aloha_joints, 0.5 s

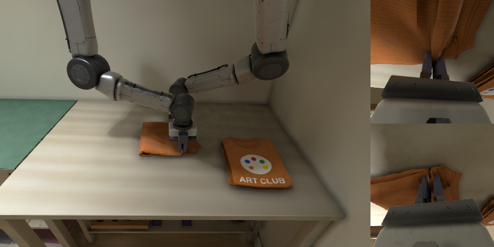R joints 36 12 -112 88 32 -66 -112, 212 2 807, 0 0 -100, 55 -84 0, 10. L joints -8 3 -72 85 -6 -80 106, 90 -80 810, 0 0 -100, 55 -84 0, 8. Torso joints 667. Base. Camera -397 -343 1308, 73 38 -57, 48 -88 3
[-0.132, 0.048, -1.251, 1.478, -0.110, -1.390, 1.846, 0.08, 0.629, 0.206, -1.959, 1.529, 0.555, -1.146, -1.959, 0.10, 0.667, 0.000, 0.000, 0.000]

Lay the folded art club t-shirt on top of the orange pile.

[-0.117, 0.012, -1.242, 1.442, -0.094, -1.416, 1.834, 0.36, 0.627, 0.209, -1.958, 1.525, 0.554, -1.138, -1.959, 0.06, 0.667, 0.000, 0.000, 0.000]
